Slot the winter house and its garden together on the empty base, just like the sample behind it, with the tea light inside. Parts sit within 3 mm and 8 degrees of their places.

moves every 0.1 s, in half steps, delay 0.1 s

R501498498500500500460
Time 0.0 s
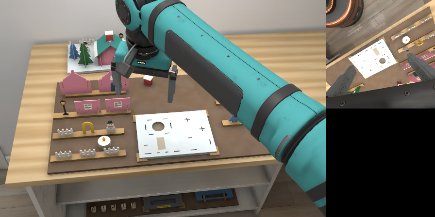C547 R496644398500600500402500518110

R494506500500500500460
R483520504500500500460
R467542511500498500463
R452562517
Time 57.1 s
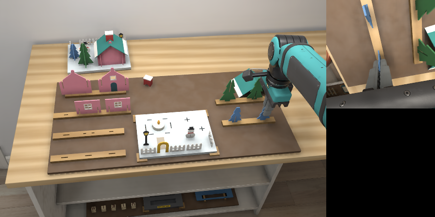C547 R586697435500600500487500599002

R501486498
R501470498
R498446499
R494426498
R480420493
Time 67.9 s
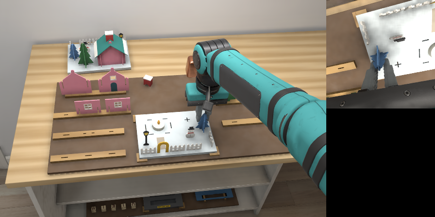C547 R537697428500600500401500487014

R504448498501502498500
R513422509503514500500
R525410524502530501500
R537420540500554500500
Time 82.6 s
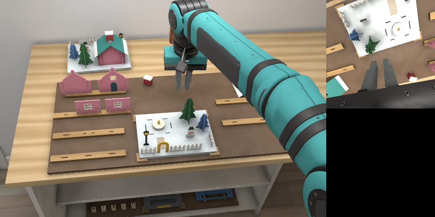C547 R517673441500600500400500506014

R400478544500586500500
R404488542500592500500
R408494540500592500500
R408496540502592501500
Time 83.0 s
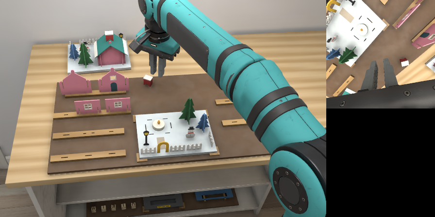C547 R498670449500600500419500559014

R408496540502592501500
R403500543502592501500
R399510545499586502500
R404530542499568502500
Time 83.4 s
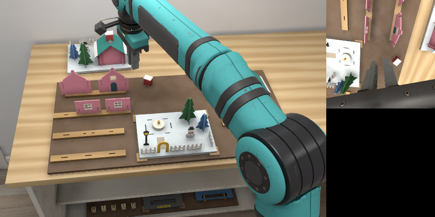C547 R480670457500600500466500594014

R421550535499548502500
R447568523502526501500
R472578511
R492568504
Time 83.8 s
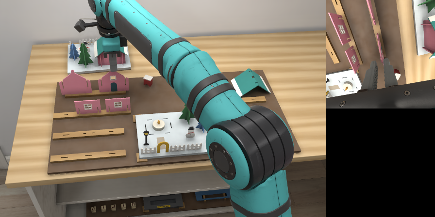C547 R468682462500600500488500599014

R498550499
R501526498
hold
hold
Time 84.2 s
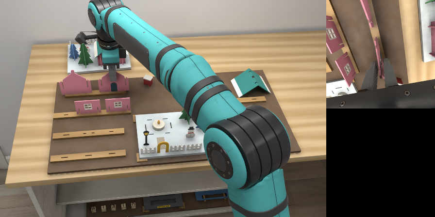C547 R468690463500600501487499599014

hold
R501496498500500500486
hold
hold
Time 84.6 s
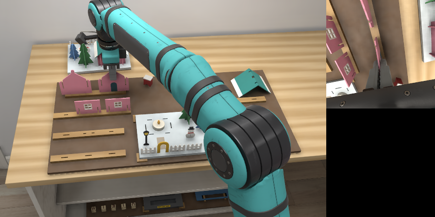C547 R468689463500600500487500599002

hold
R503488497
R503476497
R504454495
R506434490
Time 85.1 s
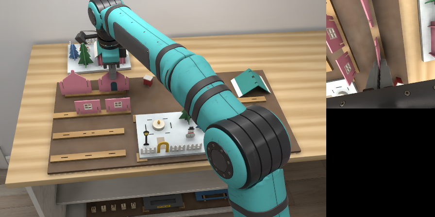C547 R468687462500600500487500599002

R518424476
R535426456
R554440436
R569456419
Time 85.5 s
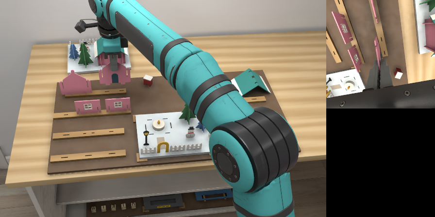C547 R472675457500600501487499599002

R576474410
R579486407
R580496406
R580500406
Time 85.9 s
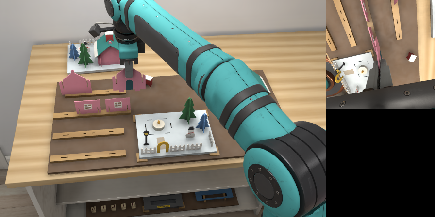C547 R486671441499600501487499599002

R577506406
R575518409
R563538423
R549556442
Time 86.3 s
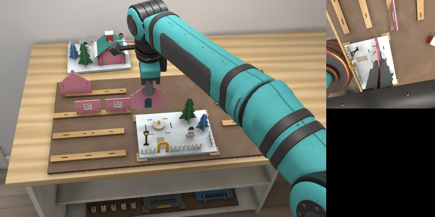C547 R500673425499600501487499599002

R531562463
R516554482
R506536492
hold
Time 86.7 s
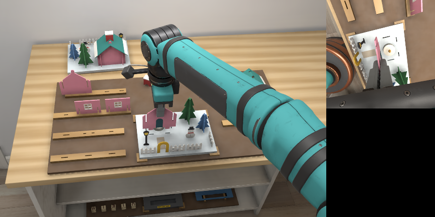C547 R505684418500600500487500599002

hold
hold
R503498497
R503502497
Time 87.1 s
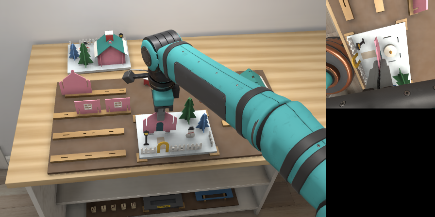C547 R506686418500600500487500599002

R503506497
R500510497
R501512498
R501512498
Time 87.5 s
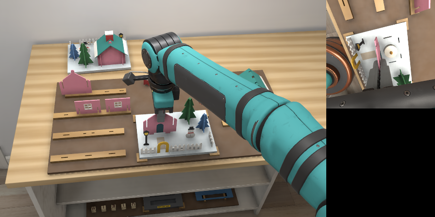C547 R506688418500600501487499599002

hold
R501502498
hold
hold
R501498498500500500514
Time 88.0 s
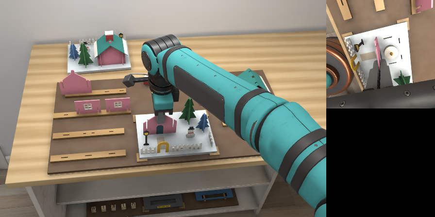C547 R506689418500600500487500599002

R501494498
R501474498
R498450499
R492426504
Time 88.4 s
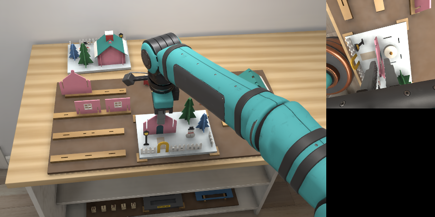C547 R506685418500600500487500599016

R480416512
R457422526
R432438540
R411462553
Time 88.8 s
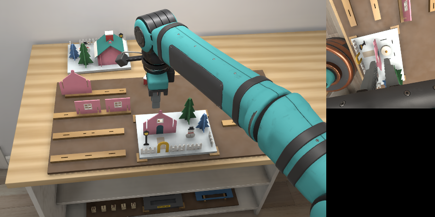C547 R498671423500600501487499599016

R397478559
R393490564
R392496563
R394498562
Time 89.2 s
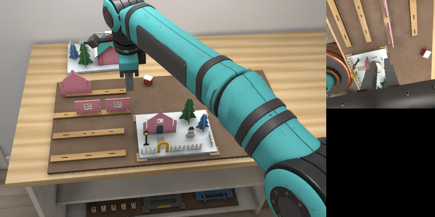C547 R479669435501600500487500599016

R394498562
R393498564
R393502564
R393508561
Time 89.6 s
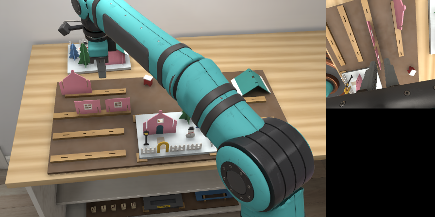C547 R459669447501600500487500599016

R397518559
R411538553
R427556543
R455572525
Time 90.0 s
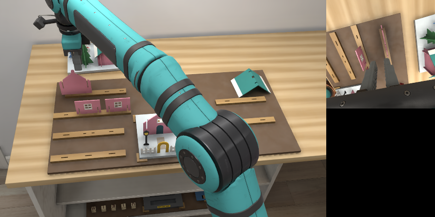C547 R441675457501600500487500599016

R478576513
R495564503
R500548500
R501524498
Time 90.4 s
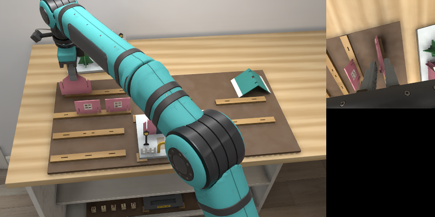C547 R438688459500600500487500599016

hold
hold
hold
R501498498500500500484
hold
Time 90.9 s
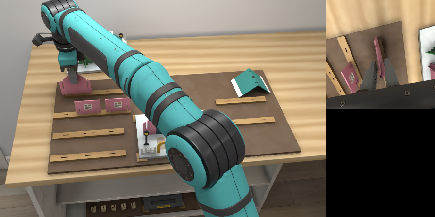C547 R438689459500600500487500599015

hold
hold
R501490498
R501476498
R508454494
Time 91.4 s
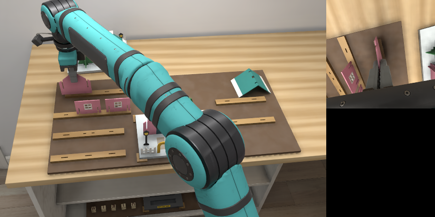C547 R438689459500600500487500599002

R519434490
R540426481
R567432470
R591444461
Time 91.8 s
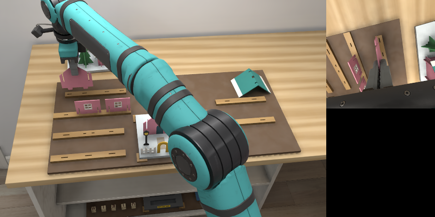C547 R443678457500600500487500599002

R606462456
R611476453
R614484452
R615486451
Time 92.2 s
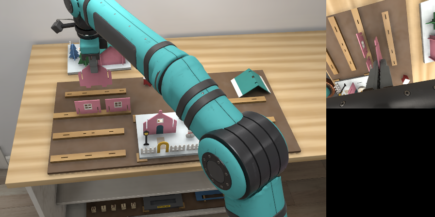C547 R462672449500600500487500599002

R615486451
R615488451
R615490451
R611502453
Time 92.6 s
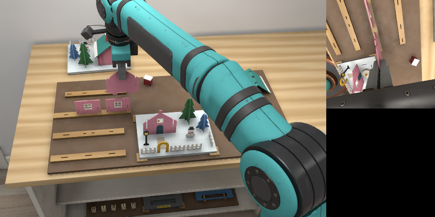C547 R483670441500600500487500599002

R603518456
R584540463
R559560474
R534566484
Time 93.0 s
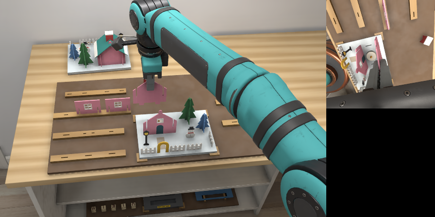C547 R501675433500600500487500599002

R516556493
R505536497
R503516497
hold
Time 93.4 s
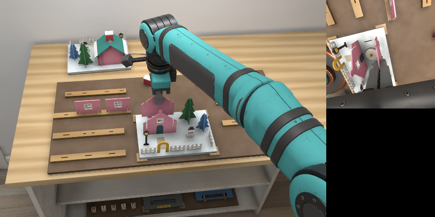C547 R504685432500600500487500599002

hold
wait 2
R500498497
R500500497
R500506497
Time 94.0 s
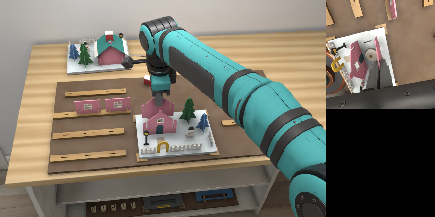C547 R504686432500600500487500599002

R501510498
R501512498
R503512500
hold
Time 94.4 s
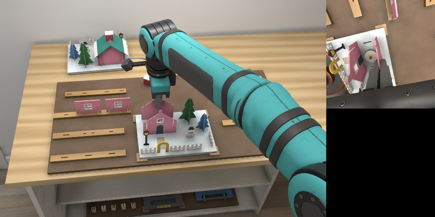C547 R504688432500600500487500599002

R501502498
hold
hold
R501498498500500500514
R501492498
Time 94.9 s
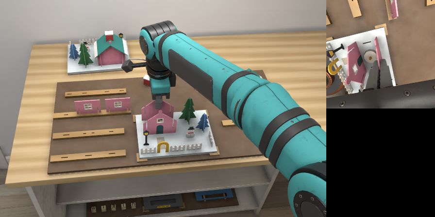C547 R504689432500600500487500599014

R501474498
R500452497
R494434500
R485426503
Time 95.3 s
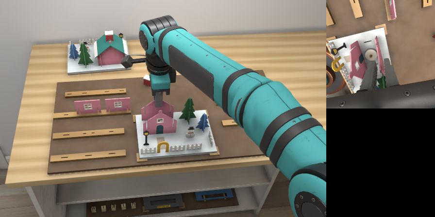C547 R503682432500600500487500599016

R468444507
R448470511
R426506519
R410532523
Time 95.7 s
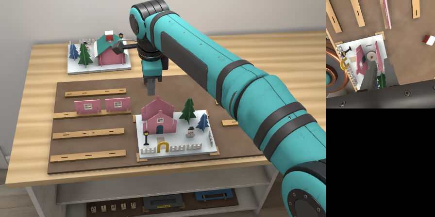C547 R495675435500600500487500599016

R403552525
R406560525
R424568519
R447568513
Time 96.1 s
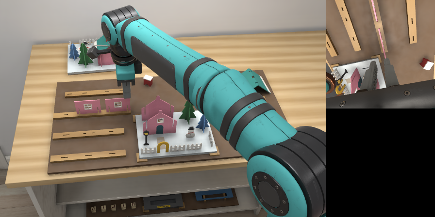C547 R477687440501600500487500599016

R472558505
R489542501
R498520499
hold
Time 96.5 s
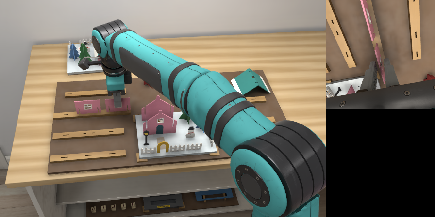C547 R473696441500600500487500599016

hold
hold
R501496498500500500484
hold
hold
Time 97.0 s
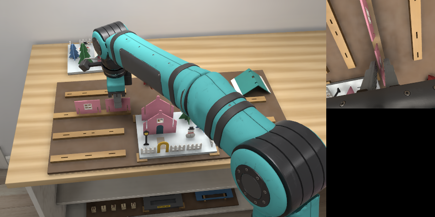C547 R473696441500600500487500599002

hold
R503494497
R503482497
R503464497
R504436495
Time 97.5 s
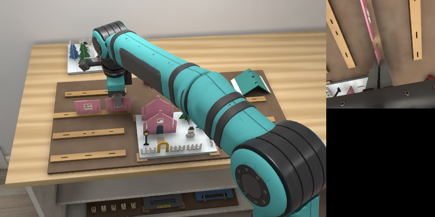C547 R474694441500600500487500599002

R510414495502496501500
R529402488502478501500
R551402480500458500500
R569420475500436500500
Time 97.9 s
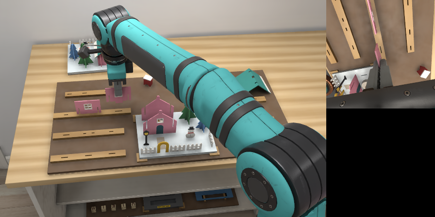C547 R477680439500600501479499598002

R573436473500422500500
R569456475500412500500
R565466476500410500500
R563472478500410500500
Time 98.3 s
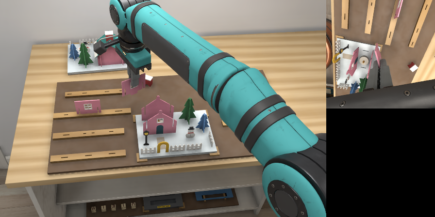C547 R489669435500600500434500575002

R565476476501412498500
R566480475501412498500
R570484473501414498500
R571498472500420500500
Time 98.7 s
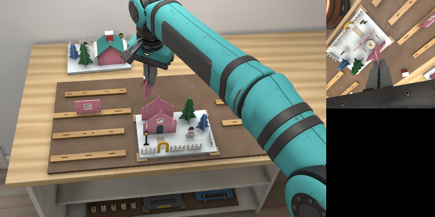C547 R501665431500600500404500527002

R570516473500432500500
R555542479500456500500
R536562486
R516564493500494500500
